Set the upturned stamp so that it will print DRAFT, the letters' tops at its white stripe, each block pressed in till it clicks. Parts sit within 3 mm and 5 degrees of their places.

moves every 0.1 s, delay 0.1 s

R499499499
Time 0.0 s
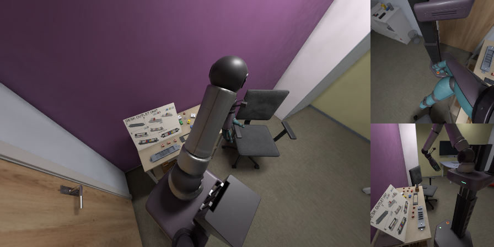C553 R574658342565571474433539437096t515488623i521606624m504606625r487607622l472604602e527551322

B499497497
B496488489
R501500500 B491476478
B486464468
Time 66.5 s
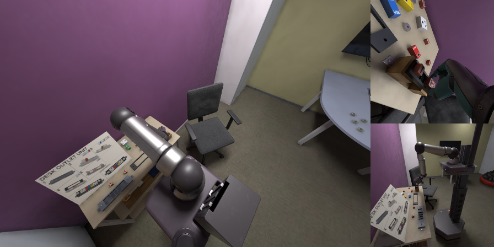C553 R455730388535584542423500563013t514526624i515564625m507545563r490543556l478542551e433605328

R501489499m500499506r501497503l500500503
R500483500t501496500r500498506l500499503
R499476502m499500506r500499504l501498506
R496475507500499499500m499500506r500500503
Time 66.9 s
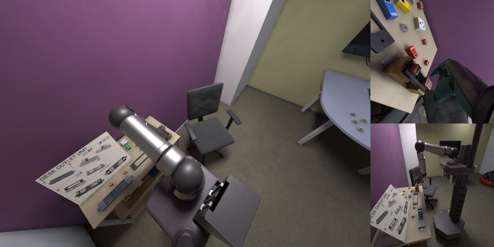C553 R455726388534584542423500563025t515519624i515574626m507544568r490540561l478541554e433602327

R491478514501498499500r500500502l500500503
R485485522502497498500m500500503r500500502l500500502
R478493531503496498500r500500502
R473504538503496498500r500500502
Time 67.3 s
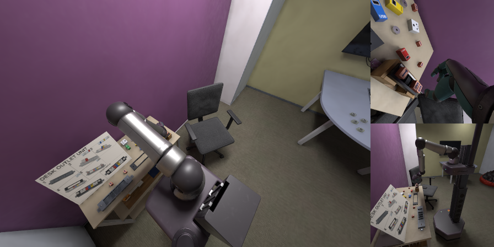C553 R451720393535583544421500562025t515519624i515575626m506544574r490540564l478540559e434596326

R471515543503495498500r500500502
R471526542503495498500
R474534538503496498500
R480539530503497499500
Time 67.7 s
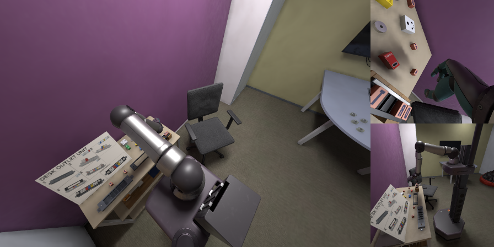C553 R442725407535580548418501557025t515519624i515575626m506544574r490540566l478539559e434602328

R486540521
R492536512502498500500
R496528505
R499518501
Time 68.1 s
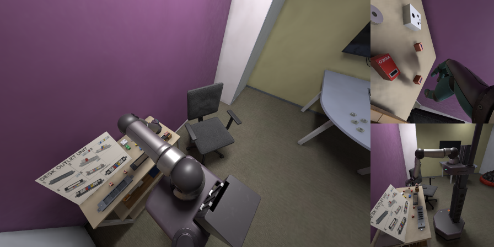C553 R437738414534579551417501555025t515519624i515575626m506544574r490540566l478539559e434618330

R500509500
hold
hold
hold
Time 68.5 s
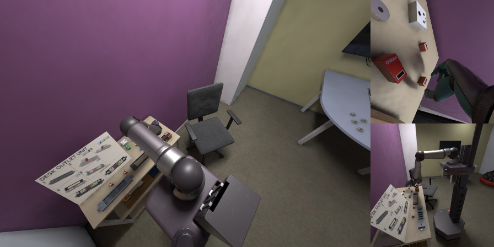C553 R437741415534579552416500555025t515519624i515575626m506544574r490540566l478539559e434623330

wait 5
R500504499t500505500i500495500
R500509498500501500500
R500512498i500494500
R500512498t500503500i500494500
R501509498t500503500i500494500
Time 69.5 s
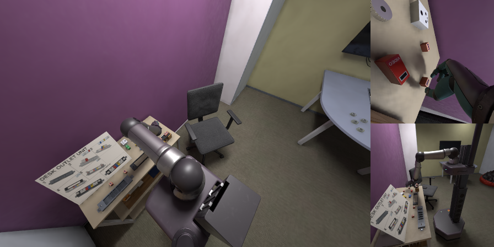C553 R436743414534579551417500555018t515524624i515570626m506544574r490540566l478539559e434626330

R501505499t500503500i500494500
Rt499504500i500494500
Ri500494500
Rt500501500i500496499l501500500
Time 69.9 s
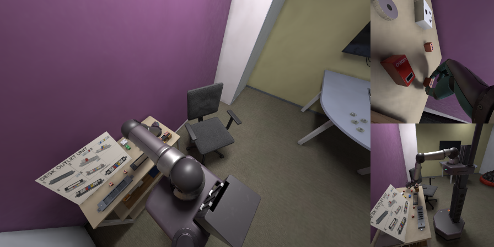C553 R436746414534579551417500556012t515526624i515563626m506544574r490540566l478539559e434628330

Rt501506498i501492497m500500499r500500499l501500499
Rt502512497i502488496m500500497r500500497l501500497
Rt502514496i502488496
Rt502514496i502488496m500500497r500500497l501500497
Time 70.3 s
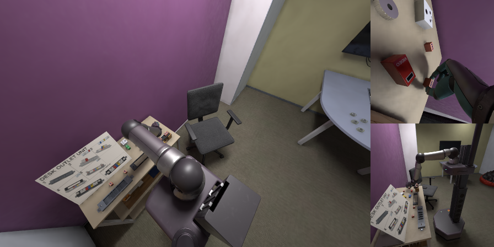C553 R436746414534579551417500556011t515526624i515561625m506544573r490540564l479539558e434628330

Rm500500497r500500497
R501495500t501513497m500500497l500500498
R501488500m500500497r500500497l500500498
R501476499
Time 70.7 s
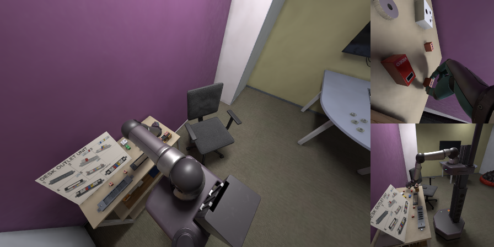C553 R436746414534579551417500556011t515527624i516561625m506544569r490540561l479540555e434628330

R502464496m500500497r500501497l500501498
R504453491500501500500
R508448484m500500497l500501498
R513449474500502500500
